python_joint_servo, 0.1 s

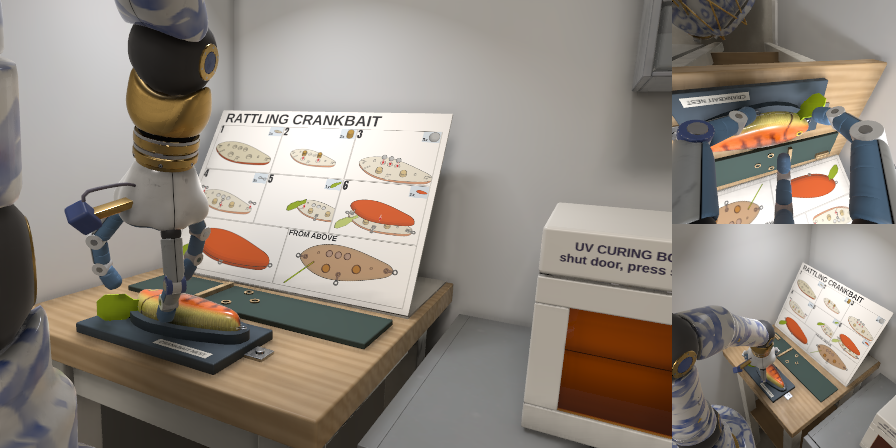R joints -23 -13 -47 144 8 31 -48, 354 -85 60, 33 11 -94, 89 29 35, 72, tips 0 -44 146, 38 23 147, -38 22 147. Torso joints 449. Camera -202 -135 229, 95 -26 -18, -26 -97 4
arm.servo_j([-0.409, -0.235, -0.817, 2.506, 0.133, 0.535, -0.839])
arm.gripper.move(0.072)
arm.move_thumb(0.000, -0.044, 0.146)
arm.move_index(0.038, 0.023, 0.147)
arm.move_middle(-0.038, 0.022, 0.147)
torso.move(0.449)

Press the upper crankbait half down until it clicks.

arm.servo_j([-0.426, -0.219, -0.835, 2.513, 0.156, 0.516, -0.860])
arm.move_index(0.038, 0.022, 0.147)
